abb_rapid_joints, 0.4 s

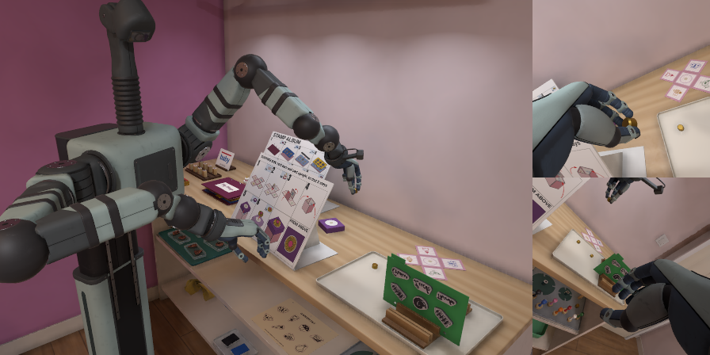R joints 93 54 94 134 42 21 -68, 439 -43 238, 22 26 -94, 61 72 34, 25, tips 13 21 104, 18 58 105, 3 58 105, -10 58 102. L joints 143 5 9 96 53 -21 63, 552 352 280, 25 2 -97, -4 -100 -3, 12, tips 13 -27 106, 19 -51 105, 0 -52 106, -8 -34 56. Torso joints 776. Base. Camera 826 -691 690, -45 83 -34, 88 48 0
T_ROB_R: MoveAbsJ [92.9,53.7,94.2,133.5,42.3,21.0,-67.8], vmax, fine, tool0;
T_ROB_R: g_MoveTo 24.7;
T_ROB_R: Set_thumb [12.8,20.7,104.4];
T_ROB_R: Set_index [17.6,57.8,105.1];
T_ROB_R: Set_middle [3.1,58.3,105.0];
T_ROB_R: Set_ring [-10.2,58.3,102.4];
T_ROB_L: MoveAbsJ [143.3,5.4,9.1,95.5,53.5,-20.8,62.9], vmax, fine, tool0;
T_ROB_L: g_MoveTo 11.8;
T_ROB_L: Set_thumb [12.6,-26.8,105.6];
T_ROB_L: Set_index [19.2,-50.7,104.7];
T_ROB_L: Set_middle [0.4,-51.5,106.3];
T_ROB_L: Set_ring [-8.5,-34.1,55.7];
Set_torso [775.9];
Set_base [0.0,0.0,0.0];

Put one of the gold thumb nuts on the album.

T_ROB_R: MoveAbsJ [92.9,53.6,94.2,133.4,42.3,21.0,-67.8], vmax, fine, tool0;
T_ROB_R: g_MoveTo 25.2;
T_ROB_R: Set_thumb [13.1,21.2,104.7];
T_ROB_R: Set_index [17.6,58.4,105.0];
T_ROB_R: Set_middle [3.2,58.3,105.0];
T_ROB_R: Set_ring [-10.2,57.7,102.3];
T_ROB_L: MoveAbsJ [147.2,1.9,9.1,92.7,60.1,-28.8,66.2], vmax, fine, tool0;
T_ROB_L: g_MoveTo 9.7;
T_ROB_L: Set_thumb [13.5,-28.5,105.1];
T_ROB_L: Set_index [18.8,-50.2,104.5];
T_ROB_L: Set_middle [0.4,-51.8,106.7];
T_ROB_L: Set_ring [-7.7,-34.1,55.3];
Set_base [-0.1,0.0,0.0];
